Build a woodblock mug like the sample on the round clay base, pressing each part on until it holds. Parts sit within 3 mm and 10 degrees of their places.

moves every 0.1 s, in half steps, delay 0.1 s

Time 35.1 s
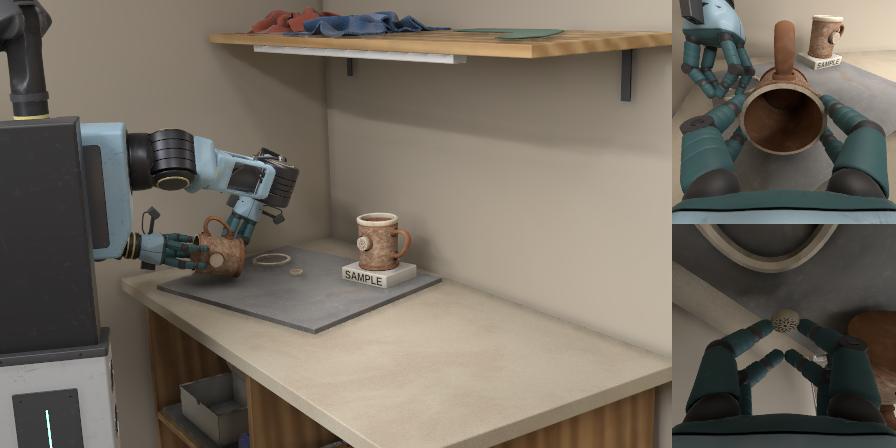C514 R428646797453587486510490401024t518481631i519521631m481510629r481490629e461595728 L413640762592523531533499405071t519543631i519455631m481453631r481545631e303631696

R532482476454588494500t500506498i500490497m500500499r500500499 L477474492
R534490471454590498500t500507498i500489497m500497499r500502499 L467476491502494498500
R533494466454590504500t500508497i500487496m500496498r500504498 L453478488502492498500
R531496462455590511500i500486495m500496498r500504498 L443480490500490498500e458512479
R527498458457590517500t500509497i500485495m500496498 L436484493500490498500
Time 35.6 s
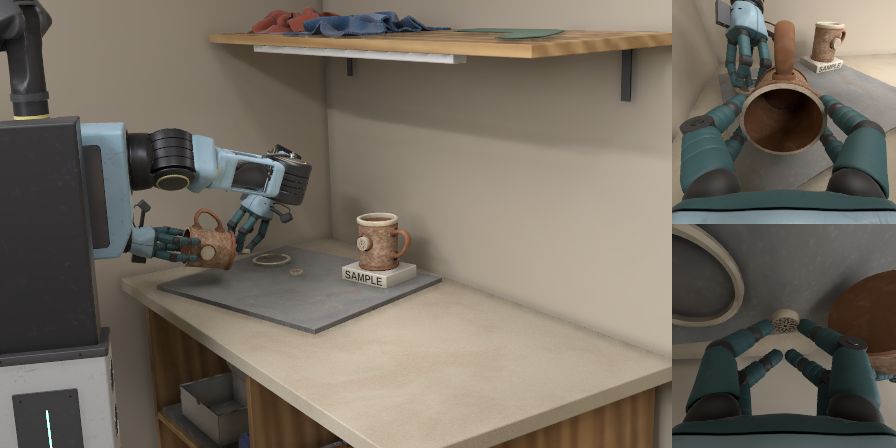C514 R434644792446584490452460422023t518482630i519521631m481507627r481492627e469593720 L406636761590523536537499407071t519543631i519455631m481453631r481545631e298634692

R524498454458592521500t500507498i500487496m500499500r500501500 L434488499500488498500
R518498449462592527500t500508498i500486496m500499500r500501500 L439494513502484498500
R514498447465590533500m500498500r500502500 L450498526502480498500
R510496445471590538500t500509497r500502499 L477502538502480500500
R505496442475590542500 L502506546500482500500
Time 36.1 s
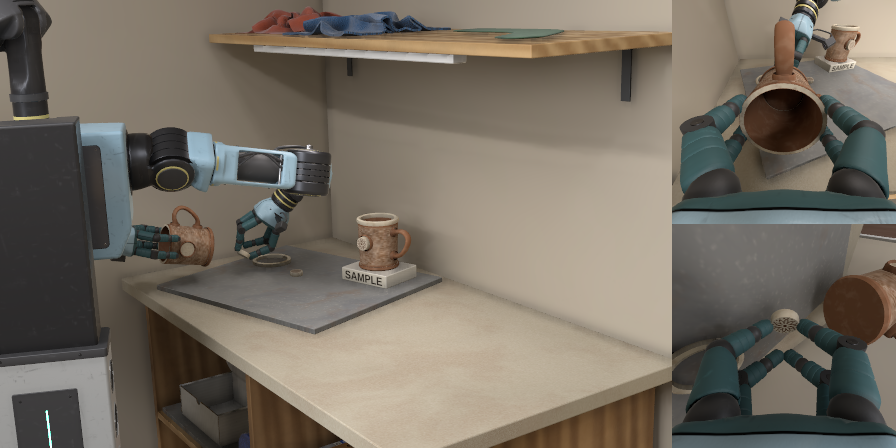C514 R438644783430571510429434477023t518482631i519521631m481507628r481493628e480584703 L395635765586523546547499412071t519543631i519455631m481453631r481545631e293636687

R499496440478590544500e526380428 L521508546500484498500
R495498437484590545500e513390433 L529506540500488498500
R493498435490592545500 L530504532502490498500
R493498433496594546500 L526502524502492500500
R489496433502594546500 L521502516502494500500
